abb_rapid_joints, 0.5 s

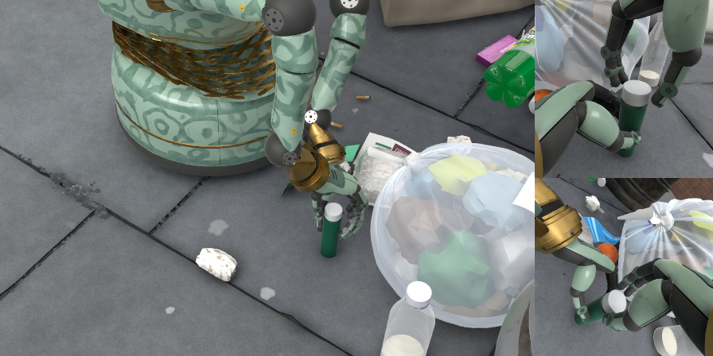R joints 106 1 -13 104 -59 45 17, 385 -171 116, -3 1 -100, 75 66 -2, 38, tips 13 14 104, 18 65 105, 3 64 105. L joints 51 -16 48 49 -18 42 8, 382 -168 60, 13 -77 -62, -99 -17 0, 25, tips 12 -20 104, 17 -57 105, 3 -58 105. Torso joints 20. Camera 780 -954 1159, -38 55 -74, 82 57 1
T_ROB_R: MoveAbsJ [106.3,1.4,-13.5,104.1,-59.0,44.8,17.1], vmax, fine, tool0;
T_ROB_R: g_MoveTo 38.4;
T_ROB_R: Set_thumb [12.6,13.7,104.5];
T_ROB_R: Set_index [17.8,65.1,105.1];
T_ROB_R: Set_middle [3.0,64.2,104.9];
T_ROB_L: MoveAbsJ [51.5,-16.4,47.7,49.1,-18.3,41.6,8.1], vmax, fine, tool0;
T_ROB_L: g_MoveTo 25.3;
T_ROB_L: Set_thumb [11.9,-19.6,104.2];
T_ROB_L: Set_index [17.4,-57.3,104.9];
T_ROB_L: Set_middle [3.3,-57.6,105.2];
Set_torso [19.6];

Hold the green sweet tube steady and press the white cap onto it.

T_ROB_R: MoveAbsJ [110.9,0.5,-14.3,109.7,-57.2,46.2,14.3], vmax, fine, tool0;
T_ROB_R: g_MoveTo 12.7;
T_ROB_R: Set_thumb [12.7,27.7,104.5];
T_ROB_R: Set_index [17.8,51.0,105.2];
T_ROB_R: Set_middle [3.0,50.7,105.0];
T_ROB_L: MoveAbsJ [51.4,-16.4,47.7,49.0,-18.4,41.6,8.1], vmax, fine, tool0;
T_ROB_L: g_MoveTo 10.6;
T_ROB_L: Set_thumb [11.1,-31.7,101.3];
T_ROB_L: Set_index [17.7,-50.3,103.2];
T_ROB_L: Set_middle [3.6,-53.6,103.8];
